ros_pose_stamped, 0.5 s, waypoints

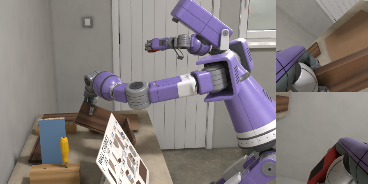R 540 -328 391, 65 -68 -34, 76 63 16, 36, tips 13 21 124, 18 70 125, 3 72 125, -14 65 122. L 677 156 153, 14 9 -99, -54 84 0, 11, tips 13 -32 124, 22 -58 125, 4 -59 125, -12 -59 122. Base. Camera -229 1669 791, 38 -88 -29, -92 -39 -1
right_pose: {position: {x: 0.5400, y: -0.3277, z: 0.3909}, orientation: {x: 0.388, y: 0.722, z: -0.180, w: 0.545}}
right_gripper: {position: 0.0356}
right_thumb: {thumb_x: 0.0134, thumb_y: 0.0208, thumb_z: 0.1238}
right_index: {index_x: 0.0184, index_y: 0.0704, index_z: 0.1249}
right_middle: {middle_x: 0.0034, middle_y: 0.0723, middle_z: 0.1253}
right_ring: {ring_x: -0.0137, ring_y: 0.0647, ring_z: 0.1215}
left_pose: {position: {x: 0.6765, y: 0.1563, z: 0.1528}, orientation: {x: -0.281, y: 0.956, z: 0.022, w: 0.077}}
left_gripper: {position: 0.0111}
left_thumb: {thumb_x: 0.0134, thumb_y: -0.0322, thumb_z: 0.1238}
left_index: {index_x: 0.0218, index_y: -0.0578, index_z: 0.1253}
left_middle: {middle_x: 0.0044, middle_y: -0.0589, middle_z: 0.1252}
left_ring: {ring_x: -0.0124, ring_y: -0.0587, ring_z: 0.1220}
base: {forward: 0.0000, left: 0.0000, turn_left: 0.000}

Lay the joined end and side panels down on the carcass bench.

right_pose: {position: {x: 0.5397, y: -0.3271, z: 0.3915}, orientation: {x: 0.388, y: 0.722, z: -0.180, w: 0.545}}
right_gripper: {position: 0.0204}
right_thumb: {thumb_x: 0.0158, thumb_y: 0.0698, thumb_z: 0.1009}
right_index: {index_x: 0.0201, index_y: 0.0378, index_z: 0.1117}
right_middle: {middle_x: 0.0041, middle_y: 0.0532, middle_z: 0.1177}
right_ring: {ring_x: -0.0117, ring_y: 0.0632, ring_z: 0.1213}
left_pose: {position: {x: 0.7016, y: 0.1735, z: 0.1020}, orientation: {x: -0.278, y: 0.952, z: 0.035, w: 0.121}}
left_gripper: {position: 0.0000}
left_thumb: {thumb_x: 0.0184, thumb_y: -0.0492, thumb_z: 0.1187}
left_index: {index_x: 0.0208, index_y: -0.0476, index_z: 0.1216}
left_middle: {middle_x: 0.0046, middle_y: -0.0550, middle_z: 0.1237}
left_ring: {ring_x: -0.0124, ring_y: -0.0527, ring_z: 0.1200}
base: {forward: -0.0001, left: 0.0001, turn_left: 0.000}
